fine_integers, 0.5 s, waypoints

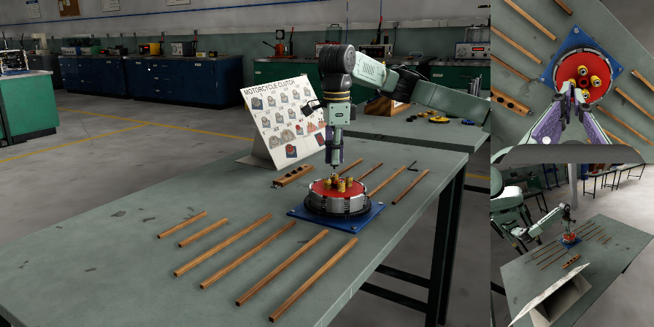R 485 487 138, 0 0 -100, -79 61 0, 4. Base. Camera -206 1265 468, 77 -55 -31, -59 -80 -4
48476,48685,13768,13824,-28207,68,417,0,0,0

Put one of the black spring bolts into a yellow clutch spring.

48356,48745,11627,13813,-28185,-63,0,0,0,0
